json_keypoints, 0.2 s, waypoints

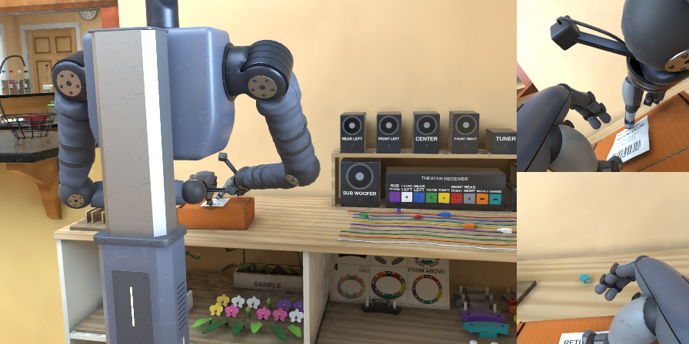R 662 80 92, 32 72 -62, 95 -19 27, 46, tips 15 17 124, 24 77 125, 6 78 125, -9 40 66, -21 39 59. L 527 77 113, 72 14 -68, -67 -12 -73, 42, tips 15 -19 124, 24 -76 125, 6 -77 125, -10 -40 65, -21 -39 59. Base. Camera -1089 -504 479, 95 25 -17, 25 -97 -3
{"right": {"points": [623.7, -7.0, 166.4, 630.6, 85.7, 83.7, 692.8, 73.3, 101.2], "thumb": [15.5, 16.6, 124.4], "index": [23.9, 77.4, 125.5], "middle": [6.3, 77.6, 125.3], "ring": [-9.5, 39.7, 65.6], "little": [-21.4, 39.2, 59.3]}, "left": {"points": [440.5, 60.4, 194.1, 506.4, 72.9, 89.9, 547.9, 80.5, 135.6], "thumb": [15.3, -19.1, 123.9], "index": [23.5, -75.8, 125.2], "middle": [6.3, -76.6, 124.9], "ring": [-9.8, -40.5, 65.3], "little": [-21.4, -39.0, 58.9]}, "base": [0.0, 0.0, 0.000]}

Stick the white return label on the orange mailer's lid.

{"right": {"points": [622.5, -7.8, 160.6, 624.3, 84.9, 75.3, 696.8, 70.7, 95.9], "thumb": [3.6, 5.8, 123.4], "index": [24.2, 77.7, 125.6], "middle": [6.3, 77.7, 125.3], "ring": [-9.5, 39.7, 65.7], "little": [-21.8, 39.1, 59.4]}, "left": {"points": [447.6, 64.5, 198.4, 500.8, 72.8, 87.1, 546.2, 79.4, 125.2], "thumb": [15.3, -19.1, 124.9], "index": [23.5, -74.8, 125.2], "middle": [6.3, -76.6, 125.9], "ring": [-9.9, -40.5, 66.3], "little": [-21.4, -39.0, 60.0]}, "base": [-0.1, 0.0, 0.000]}
